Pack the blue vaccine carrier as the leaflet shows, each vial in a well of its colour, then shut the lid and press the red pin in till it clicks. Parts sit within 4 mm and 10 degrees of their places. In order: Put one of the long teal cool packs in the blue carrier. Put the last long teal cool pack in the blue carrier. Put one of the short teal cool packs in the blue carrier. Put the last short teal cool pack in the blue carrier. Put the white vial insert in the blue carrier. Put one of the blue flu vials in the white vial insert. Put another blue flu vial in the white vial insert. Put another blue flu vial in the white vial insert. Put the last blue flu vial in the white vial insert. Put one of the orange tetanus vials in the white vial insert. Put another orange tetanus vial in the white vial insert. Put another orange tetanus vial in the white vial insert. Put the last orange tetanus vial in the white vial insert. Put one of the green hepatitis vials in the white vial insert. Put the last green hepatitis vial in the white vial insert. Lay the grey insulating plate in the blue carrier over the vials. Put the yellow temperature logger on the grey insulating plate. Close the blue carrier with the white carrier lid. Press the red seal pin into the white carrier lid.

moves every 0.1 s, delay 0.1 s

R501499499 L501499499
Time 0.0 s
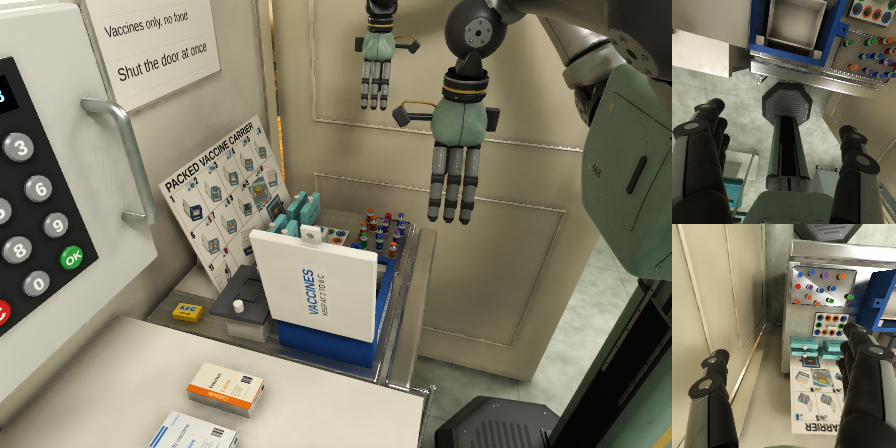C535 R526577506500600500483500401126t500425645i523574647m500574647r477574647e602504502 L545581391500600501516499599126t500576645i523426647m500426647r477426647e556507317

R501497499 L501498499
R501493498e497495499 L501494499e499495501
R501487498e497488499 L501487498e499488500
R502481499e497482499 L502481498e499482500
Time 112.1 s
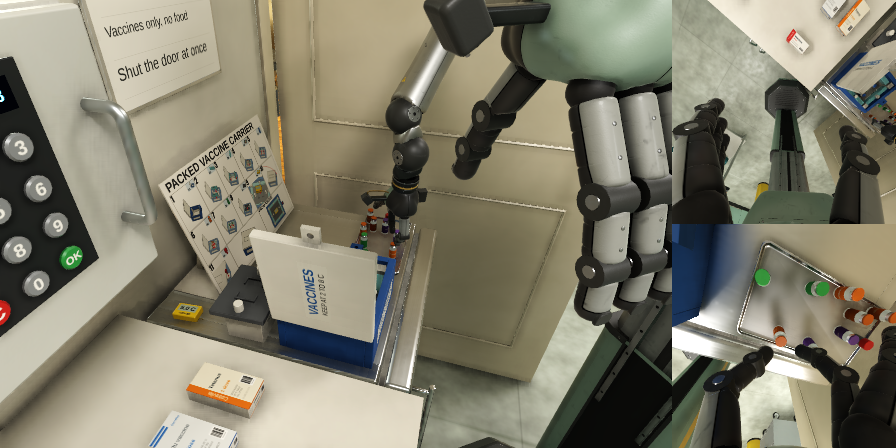C535 R539649453497599513481486597024t500478645i523602629m500520646r477602629e569522486 L532537305500600501469499595126t500576645i523426647m500426647r477426647e575463244

hold
hold
hold
hold
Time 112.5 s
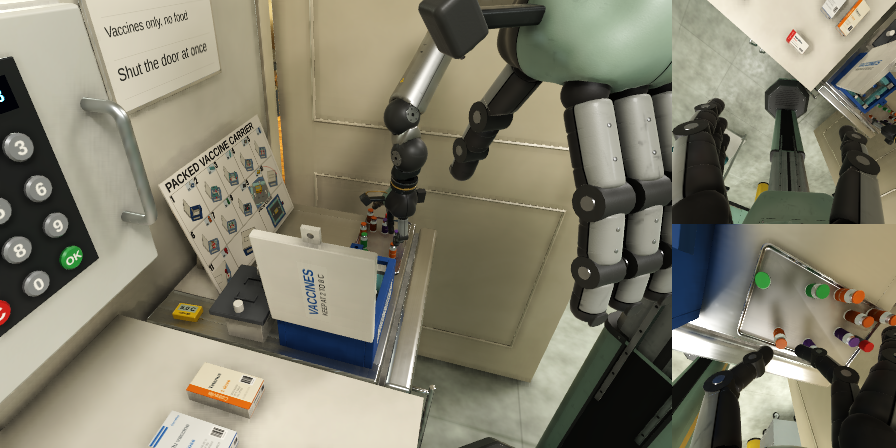C535 R538649453498599513481486597024t500478645i523602629m500520646r477602629e569522486 L531537305500600501469499595126t500576645i523426647m500426647r477426647e575463244

hold
hold
R502505499500501500500
R503511499501501500500
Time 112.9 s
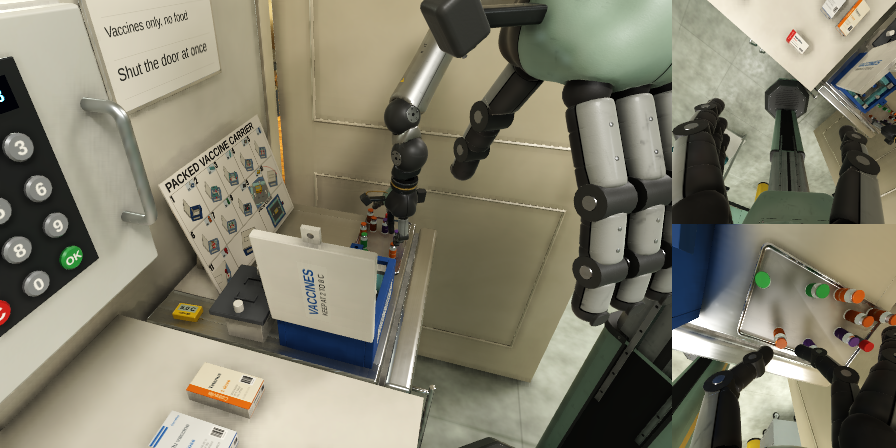C535 R538650453497599513481486597024t500478645i523602629m500520646r477602629e569522486 L531537305500600501469499595126t500576645i523426647m500426647r477426647e575463244

R502513500
R501512500t500502500m500499500
R502507499t500505500m500496500
R502502499t500505500
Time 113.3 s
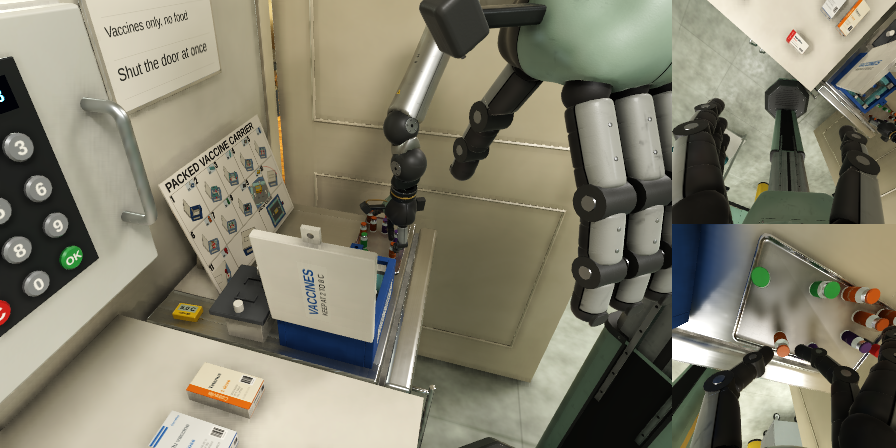C535 R539655453498599515482485597023t500479645i523602629m500520646r477602629e563524484 L531537305500600501469499595126t500576645i523426647m500426647r477426647e575463245

R501499499500500500500t500505500m500496500
Rt500505500m500496500
R501499499t500505500m500496500
Rt500501500m500499500
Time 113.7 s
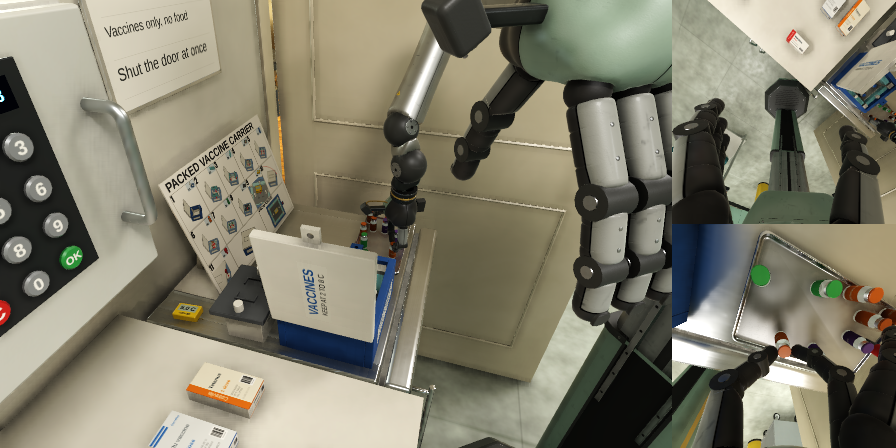C535 R539656453498599514482485597013t500485645i523602629m500516647r477602629e563524484 L531537305500600501469499595126t500576645i523426647m500426647r477426647e575463244

Rt500501499i500498502m500498499r500498502
Rr500497503
Rt500503499i500497503m500496499
Ri500497503
R502499500i500497503
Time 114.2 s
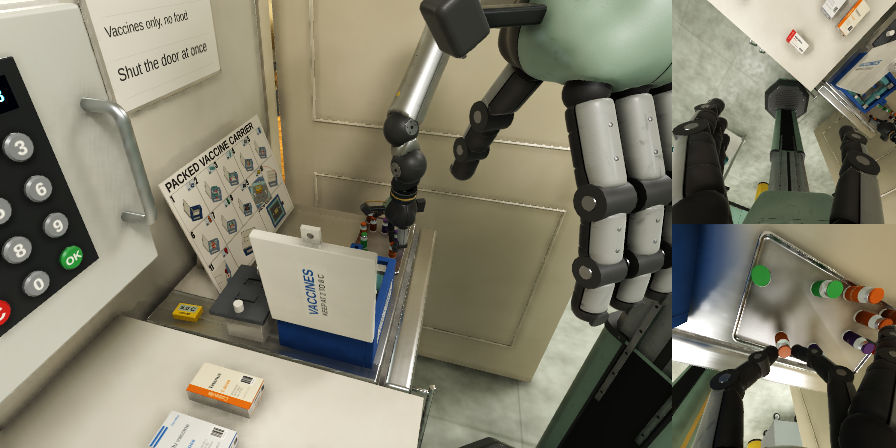C535 R539656453498599514482485597013t500485645i523600631m500515647r477600632e563524484 L531537305500600501469499595126t500576645i523426647m500426647r477426647e575463244

Ri500498501
Ri500500499
hold
hold
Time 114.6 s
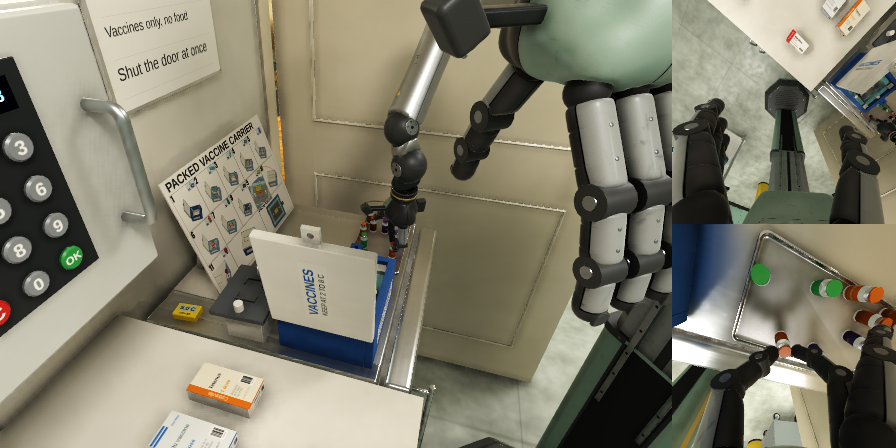C535 R539656453498599514482485597013t500485645i523595635m500516647r477600632e563524484 L531537305500600501469499595126t500576645i523426647m500426647r477426647e575463244

R501489500e504495503
R501478500
R502466500
R500458498
